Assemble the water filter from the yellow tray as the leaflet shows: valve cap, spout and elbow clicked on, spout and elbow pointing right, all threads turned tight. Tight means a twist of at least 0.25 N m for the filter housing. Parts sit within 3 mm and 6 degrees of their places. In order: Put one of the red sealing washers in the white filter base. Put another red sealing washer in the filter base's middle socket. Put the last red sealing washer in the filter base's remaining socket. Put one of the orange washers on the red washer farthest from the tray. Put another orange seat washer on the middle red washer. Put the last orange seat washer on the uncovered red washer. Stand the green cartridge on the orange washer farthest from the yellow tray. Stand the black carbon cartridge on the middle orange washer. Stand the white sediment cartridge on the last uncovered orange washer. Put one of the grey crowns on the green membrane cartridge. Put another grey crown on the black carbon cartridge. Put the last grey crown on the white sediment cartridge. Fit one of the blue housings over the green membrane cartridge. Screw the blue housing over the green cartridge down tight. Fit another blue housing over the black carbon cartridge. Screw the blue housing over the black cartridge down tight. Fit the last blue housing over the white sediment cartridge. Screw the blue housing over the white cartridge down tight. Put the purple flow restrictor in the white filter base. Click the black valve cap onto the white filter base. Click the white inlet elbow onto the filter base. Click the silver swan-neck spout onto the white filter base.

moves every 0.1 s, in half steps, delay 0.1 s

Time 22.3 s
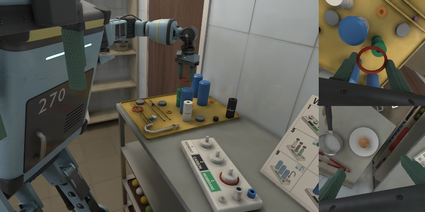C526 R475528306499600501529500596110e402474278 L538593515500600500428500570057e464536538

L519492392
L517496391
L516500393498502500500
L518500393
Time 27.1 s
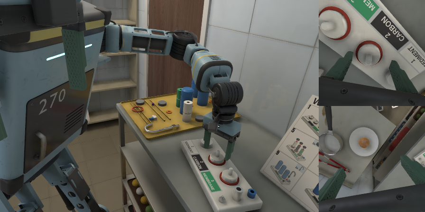C526 R475528306499600501529499596110e402474278 L554617407500600500431500572073e526542477

L456476591497486504500
L453490598499484504500
L451498596497482504500e446490593
L449502596497482504500
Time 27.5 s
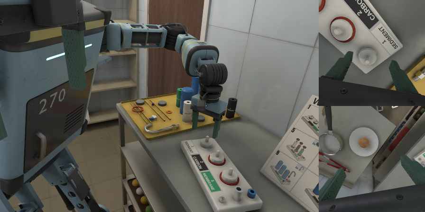C526 R475527306499600501529499596110e402474278 L545610426499600498424501564073e518538498

L448500593497484504500
L445502595497484504500
L444502592497484504500
L440502590497484504500
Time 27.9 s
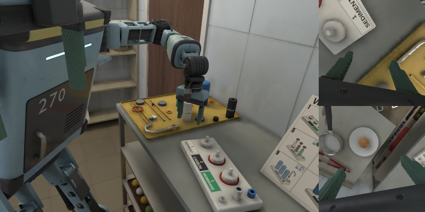C526 R475528306499600501529499596110e402474278 L534610447497600495416501554073e502537518

L439500587497484504500
L435500585497484504500
L432500582498486502500
L428502579498488502500e376496544
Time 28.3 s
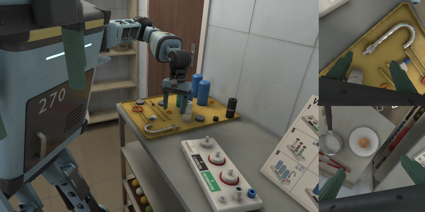C526 R475527306499600501529499596110e402474278 L520610467496600492410500543073e479537533

L426500579498488502500e369496532
L423500574498488502500e365496519
L420502571498488502500
L416508570497488504500
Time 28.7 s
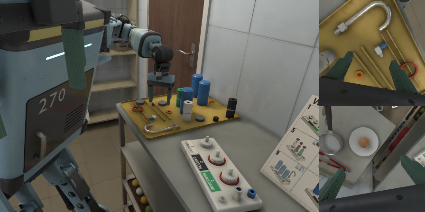C526 R475527306500600501529499596110e402474278 L504610484497599489406501534073e450536540

L419508565498490502500e373482484
L421526557500492502500e392486477
L431540549500492502500e421486477
L459546530e464496488
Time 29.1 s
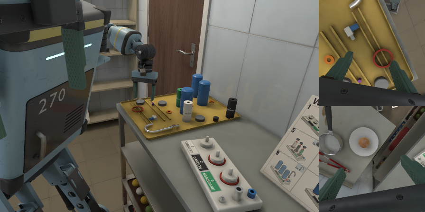C526 R475527306499600501529499596110e402474278 L486613498497599487404501527073e422532536

L483544513
L497528504500500500500
hold
hold
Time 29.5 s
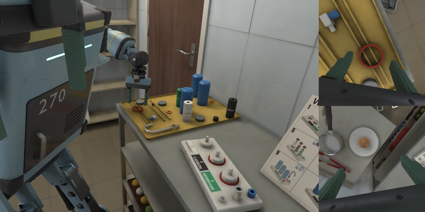C526 R475528306499600501529500596110e402474278 L480622502497599487403500525073e418532535

hold
L500518500
L500536500
L500536500
